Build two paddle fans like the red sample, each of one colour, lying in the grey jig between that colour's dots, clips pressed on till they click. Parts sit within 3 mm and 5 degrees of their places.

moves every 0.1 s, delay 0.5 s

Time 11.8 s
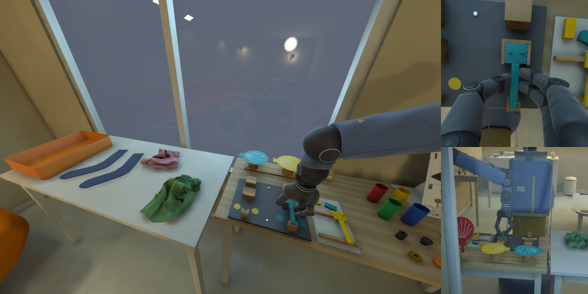C530 R572629349511597523595497468011t500484676i515517678m485517678e652500293

Rt500507498i500493498m500493498
R499498500t500502499i500498499m500498499
Rt500499500i500501500m500501500
Rt500498500i500502500m500502500
Rt500497500i500503500m500503500
R498498499t500496500i500504500m500504500
R498491499t500494500i500505500m500505500
R500484499
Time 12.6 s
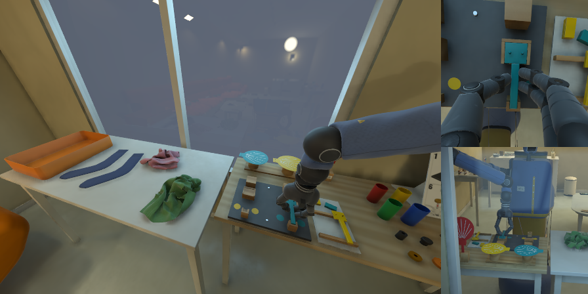C530 R572629348511597523595497468012t500483676i515517678m485517678e652500293

R508479497t500496500i500504500m500503500e508489481
R517478494t500497500m500502500
R529485490
R539494487
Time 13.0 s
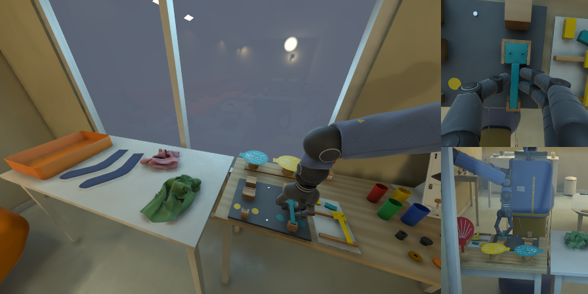C530 R572629348511597523595497468018t500479676i515520678m485520678e652500293

R544499485500499501500e537515451
R544499484e536516448
R544499484e533519449
R543500485500500500500e530521449
